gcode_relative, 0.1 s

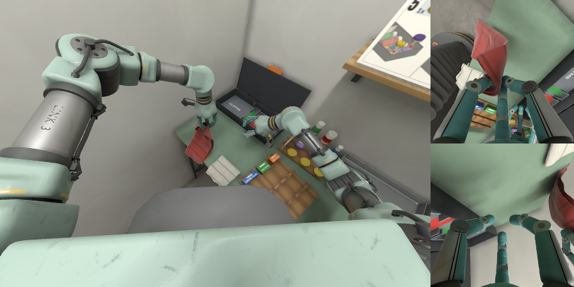R 560 -185 905, 40 53 -75, 4 80 59, 32, tips 0 -24 146, 20 12 146, -21 12 147. L 550 5 968, 3 -4 -100, 98 17 3, 0, tips 0 6 147, 8 -7 148, -5 -2 147. Base. Head -3 56. Camera 98 -6 1492, 55 -3 -83, -5 -100 0

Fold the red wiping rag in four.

T1 G91 G1 X0.0 Y0.0 Z0.0 A0.0 B0.0 C0.0 S32.3
T2 G91 G1 X-0.6 Y0.8 Z-0.6 A0.0 B0.0 C0.0 S39.7
